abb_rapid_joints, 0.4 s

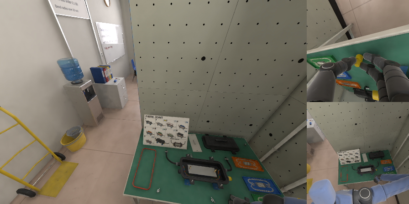R joints 63 78 -124 132 -27 -68 45, 376 -507 33, 34 -34 -88, 39 90 -20, 13, tips 0 -16 177, 15 24 178, -15 15 178. Torso joints 891. Base. Camera 141 3 925, 81 12 -57, 14 -99 -1
MoveAbsJ [62.7,78.4,-124.0,131.6,-26.9,-68.4,45.4], vmax, fine, tool0;
g_MoveTo 13.1;
Set_thumb [0.0,-16.1,176.7];
Set_index [15.2,24.2,177.8];
Set_middle [-15.2,14.7,178.0];
Set_torso [891.5];
Set_base [0.0,0.0,0.0];

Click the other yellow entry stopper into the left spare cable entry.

MoveAbsJ [69.7,82.1,-117.2,127.0,-49.2,-37.3,55.6], vmax, fine, tool0;
g_MoveTo 12.7;
Set_thumb [0.0,-15.1,176.7];
Set_index [15.2,25.2,178.1];
Set_middle [-15.2,13.7,178.0];
